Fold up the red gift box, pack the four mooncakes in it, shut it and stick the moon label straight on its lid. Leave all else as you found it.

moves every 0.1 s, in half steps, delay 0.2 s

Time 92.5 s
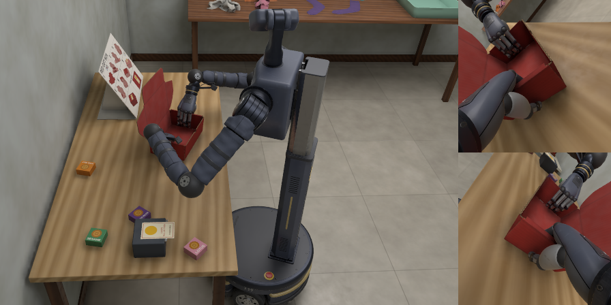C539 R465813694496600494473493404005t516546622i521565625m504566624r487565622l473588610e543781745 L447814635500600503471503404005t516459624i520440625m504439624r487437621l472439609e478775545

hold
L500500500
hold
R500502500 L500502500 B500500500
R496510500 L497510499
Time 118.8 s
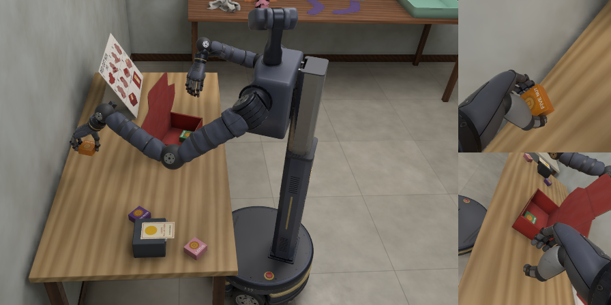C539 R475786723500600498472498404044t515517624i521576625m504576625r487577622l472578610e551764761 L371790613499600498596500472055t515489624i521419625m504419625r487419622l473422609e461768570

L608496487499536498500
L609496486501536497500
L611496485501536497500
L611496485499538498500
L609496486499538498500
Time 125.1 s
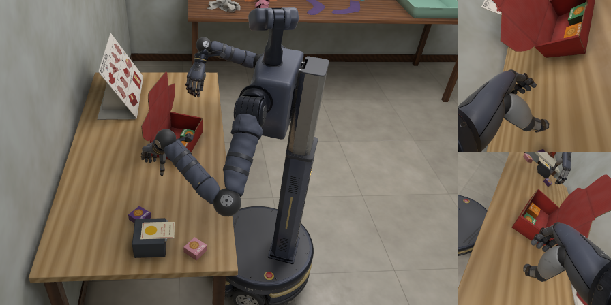C539 R475786723500600498472498404044t515517624i521576625m504576625r487577622l472578610e551764761 L441790585492599494551499414075t515498624i521408626m504408625r487407621l472406608e511770519

L470510399498466504500
L471508400498466504500
L473514406498468501500
L482548441498478501500
L494578478
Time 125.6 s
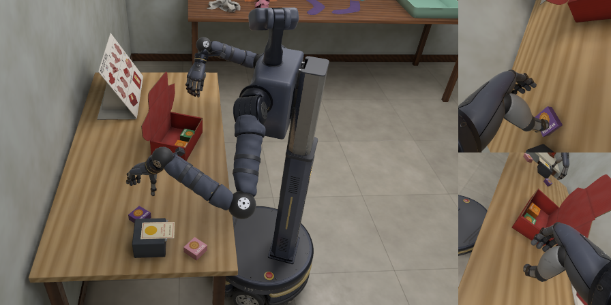C539 R475786723500600498472498404044t515517624i521576625m504576625r487577622l472578610e551764761 L433792557492599490576500435075t515498624i521408626m504408625r487407621l472406608e523771518

L499560498
L501522502
hold
hold
L500526500t500496500i500503500m500504500r500505500l500504501
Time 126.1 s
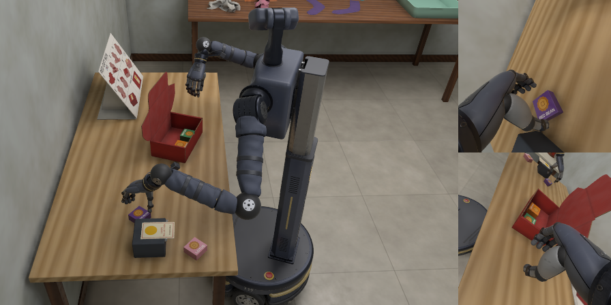C539 R475786723500600498472498404044t515517624i521576625m504576625r487577622l472578610e551764761 L430804549492599488582500443075t515498624i521408626m504408625r487407621l472406608e527775521

L500554500t500495500i500504500m500505500r500506500l500505502
L500564500i500504500m500505500r500506500l500505501
L500558500t500496500i500504500m500505500r500506500l500503500
L500536500t500496500i500504500m500505500r500505500l500503500
Lt500496500i500504500m500505500r500505500l500504500
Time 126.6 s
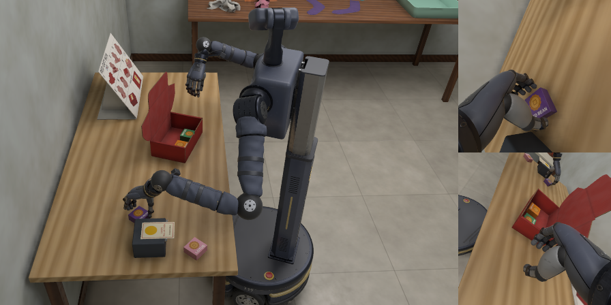C539 R475786723500600498472498404044t515517624i521576625m504576625r487577622l472578610e551764761 L430814549493599488582499443067t515494624i521412626m504412625r487413621l473412610e529777523

Lt500496500i500504500m500505500r500505500l500504500
Lt500501500i500504500m500505500r500505500l500503500
Li500504500m500500499r500499500l499503500
Li500505500m500499500l499503500
Ll500503500
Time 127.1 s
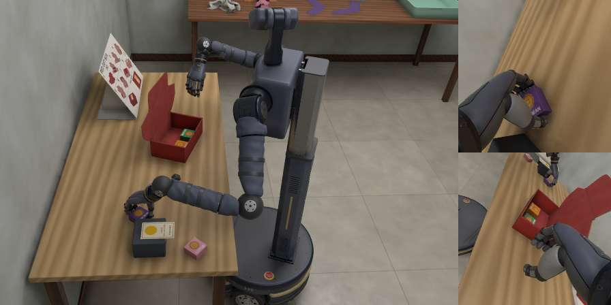C539 R475786723500600498472498404044t515517624i521576625m504576625r487577622l472578610e551764761 L430818549492599488582500443059t515491624i521417626m504419626r487420621l473418610e530778524

Li500505500l500504500
Lt500497500i500501500m500501500l500501500
Lt500492500i500503500m500502500r500501500
Lt500487499i500505499m500503499l500499500
L500498500i500506499
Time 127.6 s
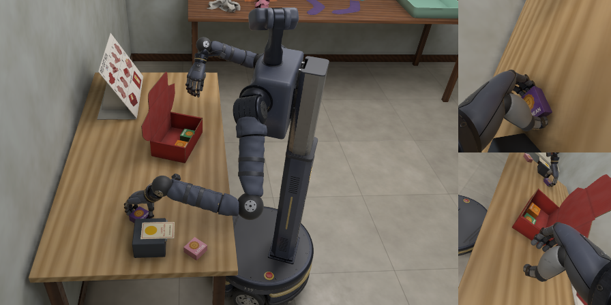C539 R475786723500600498472498404044t515517624i521576625m504576625r487577622l472578610e551764761 L430818549492599488582500443058t515492624i521419626m504419626r487418621l472422609e530778524

L500478500t500488499i500508499m500505499r500501500
L500452500500502500500
L498424501e485484483
L500406500r500501500
L500398500
L500404500
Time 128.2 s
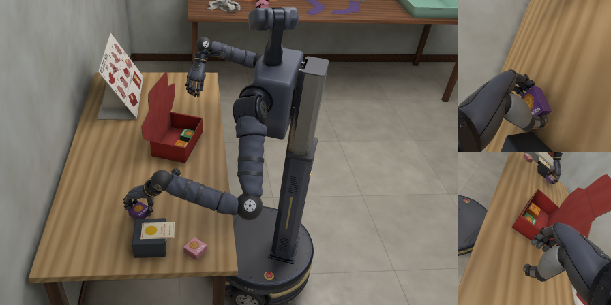C539 R475786723500600498472498404044t515517624i521576625m504576625r487577622l472578610e551764761 L430809549492599489582500442055t515490624i521419625m504420625r487419621l472421609e528776522

L501440502
L501480502
hold
hold
hold
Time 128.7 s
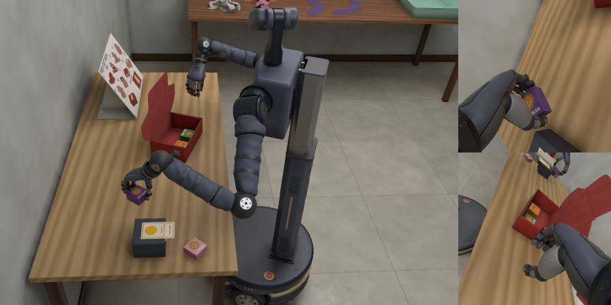C539 R475786723500600498472498404044t515517624i521576625m504576625r487577622l472578610e551764761 L430790549492599489582500442055t515490624i521419625m504420625r487419621l472421609e523770517

L509498544500512500500
L517496588500524500500
L521494607500528500500
L523494606500528500500
L522494604500530500500
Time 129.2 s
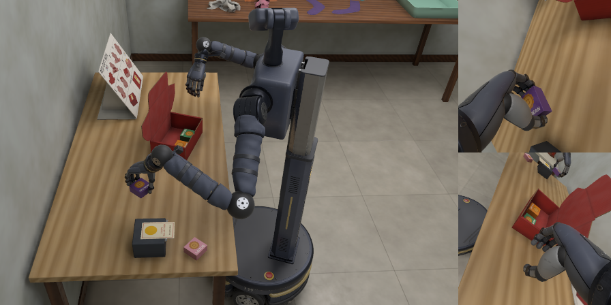C539 R475786723500600498472498404044t515517624i521576625m504576625r487577622l472578610e551764761 L433790561491599489575500433055t515490624i521420625m504420625r487419621l472421609e521770517

L522494604500530500500e450500510
L520496605503530501500
L520496605503530501500
L520494605502528499500
L522494604502528499500e434526553
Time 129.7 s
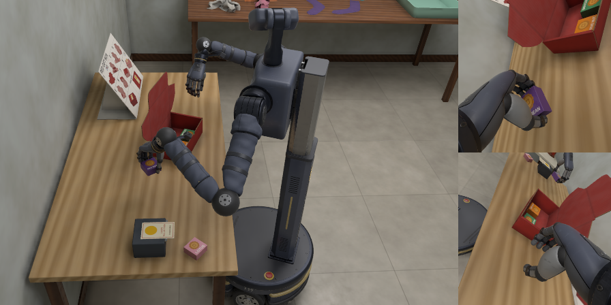C539 R475786723500600498472498404044t515517624i521576625m504576625r487577622l472578610e551764761 L438789589488599492553499415055t515490624i521420625m504420625r487419621l472421609e509769519

L522494604503530501500e438532564
L520494605501530502500e439532573
L520494605500528500500e439528580
L520496605502528499500e444526584
L522494604502530499500e448522587
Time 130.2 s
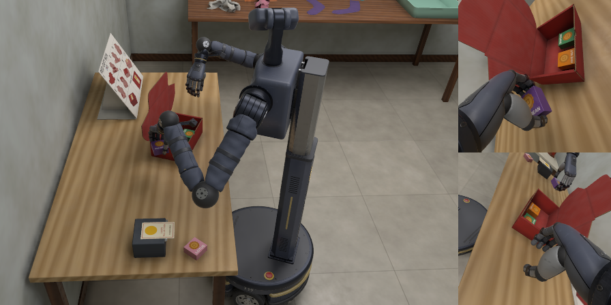C539 R475786723500600498472498404044t515517624i521576625m504576625r487577622l472578610e551764761 L444787618486599495529499404055t515490624i521420625m504420625r487419621l472421609e491775534

L522494604500530500500
L522494604501528502500
L522494604503528501500
L522494604502530499500
L521494602500530500500
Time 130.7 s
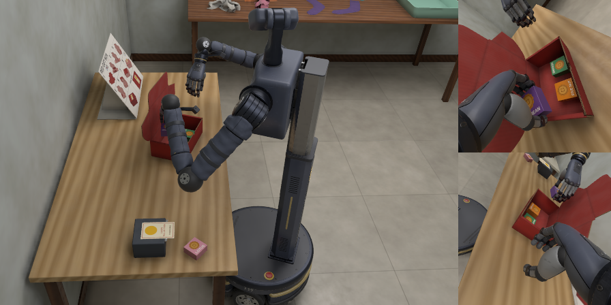C539 R475786723500600498473498404044t515517624i521576625m504576625r487577622l472578610e551764761 L450786647486599499502499400055t515490624i521420625m504420625r487419621l472421609e476780558

L521494602500528500500
L519502599503526501500
L507534569503518501500
L492570533502508499500e523522514
L483592511502502499500
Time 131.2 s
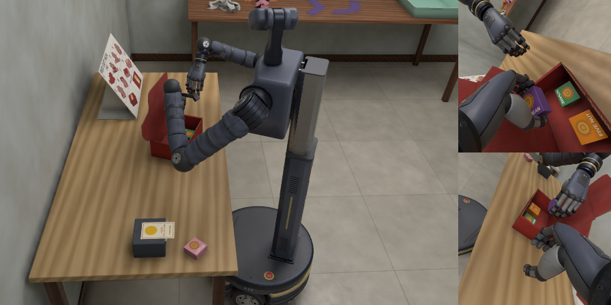C539 R475786723500600498472498404044t515517624i521576625m504576625r487577622l472578610e551764761 L455786674486599503475499403055t515490624i521420625m504420625r487419621l472421609e468778583

L483596503
L491586501
L497572499
L499556498
L501542497
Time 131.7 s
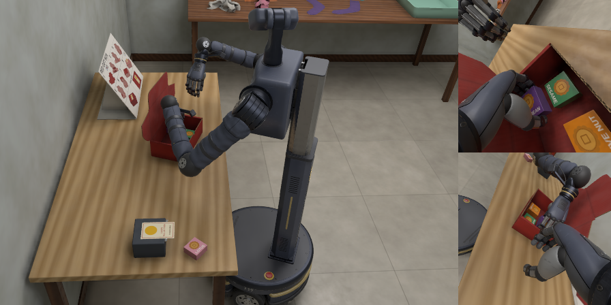C539 R475786723500600498472498404044t515517624i521576625m504576625r487577622l472578610e551764761 L452809677487599503474500404055t515490624i521420625m504420625r487419621l472421609e475784583

L502522499
L500506500
hold
hold
hold
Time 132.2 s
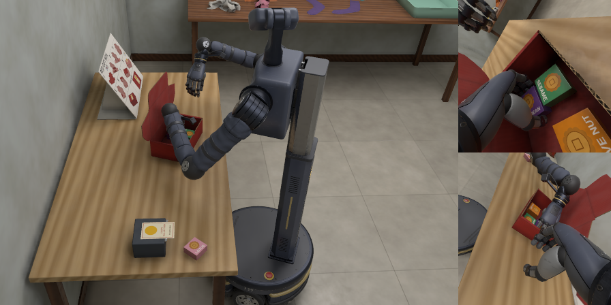C539 R475786723500600498472498404044t515517624i521576625m504576625r487577622l472578610e551764761 L452817677487599503474500404055t515490624i521420625m504420625r487419621l472421609e478786582

hold
hold
L499498498
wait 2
L500500500
Lt499488499m501504500r500502500
Lt499494500i500504500m500502500r500501500
Lt501500500i500501500m499500500r500499500
Lt500501500i500498500m500499500r500498500l500498500
Lt500502500i500497500m500497500r500497500l500497500
Lt500503500i500496500m500496500r500496500l500495500
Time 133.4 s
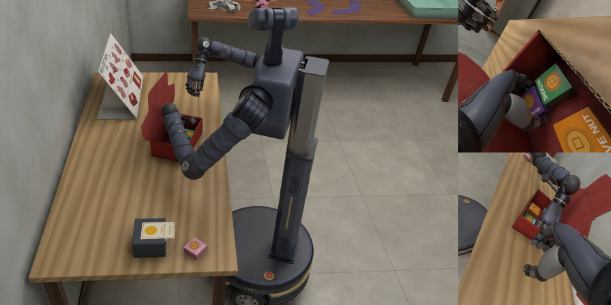C539 R475786723500600498472498404044t515517624i521576625m504576625r487577622l472578610e551764761 L452817677487599503474500404057t515491624i521419625m504419625r487419621l472421609e478786582

Lt500506500i500493500m500493500r500493500l500490499
Lt500503500r500494500
Li500497500
Lm500498500
Lm500498500l500499500
